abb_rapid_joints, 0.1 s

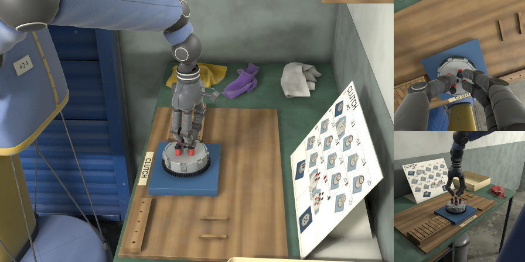R joints 129 28 -124 117 -63 24 -82, 677 -111 947, 1 0 -100, -23 -97 0, 11, tips 0 -18 176, 15 16 178, -15 17 178. Torso joints 554. Base. Camera 1049 -1318 1805, -23 80 -56, 96 26 -3
MoveAbsJ [128.7,27.7,-123.9,116.5,-62.7,23.6,-82.4], vmax, fine, tool0;
g_MoveTo 11.2;
Set_thumb [0.0,-17.7,176.1];
Set_index [15.2,15.7,177.6];
Set_middle [-15.2,16.5,178.2];
Set_torso [553.8];
Set_base [0.0,0.0,0.0];

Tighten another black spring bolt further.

MoveAbsJ [130.1,27.0,-126.1,116.8,-60.2,24.1,-107.3], vmax, fine, tool0;
g_MoveTo 11.3;
Set_thumb [0.0,-17.8,176.1];
Set_index [15.2,15.5,177.6];
Set_middle [-15.2,17.1,178.2];
